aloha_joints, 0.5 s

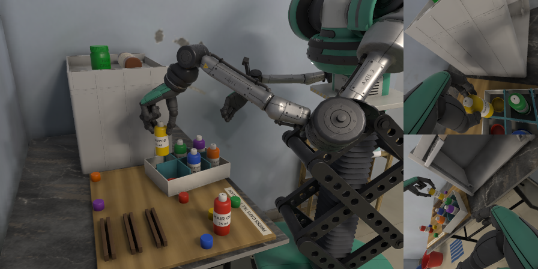R joints -34 17 19 127 90 -61 22, 305 -161 834, -4 98 -20, 93 -3 -37, 96, tips 15 -12 123, 21 106 124, 4 106 125, -13 107 122, -28 104 102. L joints 42 25 -29 98 37 -78 2, 571 114 861, -1 1 -100, -86 50 1, 28, tips 15 -26 124, 24 -69 125, 7 -70 125, -10 -43 56, -22 -41 51. Torso joints 236. Base. Camera 528 879 1146, -8 -93 -37, -100 8 1
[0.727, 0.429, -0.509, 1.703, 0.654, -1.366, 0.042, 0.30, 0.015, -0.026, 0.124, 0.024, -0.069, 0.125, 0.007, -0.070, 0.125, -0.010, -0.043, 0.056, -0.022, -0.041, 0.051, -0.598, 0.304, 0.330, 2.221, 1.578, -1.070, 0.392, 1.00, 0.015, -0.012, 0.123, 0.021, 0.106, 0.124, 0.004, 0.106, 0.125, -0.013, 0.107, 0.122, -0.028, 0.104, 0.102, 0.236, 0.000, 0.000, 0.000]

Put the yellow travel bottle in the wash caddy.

[0.748, 0.373, -0.552, 1.650, 0.606, -1.336, 0.062, 0.14, 0.016, -0.046, 0.118, 0.023, -0.060, 0.123, 0.006, -0.059, 0.121, -0.011, -0.043, 0.056, -0.021, -0.041, 0.051, -0.598, 0.304, 0.330, 2.220, 1.579, -1.071, 0.391, 1.00, 0.015, -0.012, 0.123, 0.021, 0.106, 0.124, 0.004, 0.106, 0.125, -0.013, 0.107, 0.122, -0.028, 0.104, 0.102, 0.236, 0.000, 0.000, 0.000]
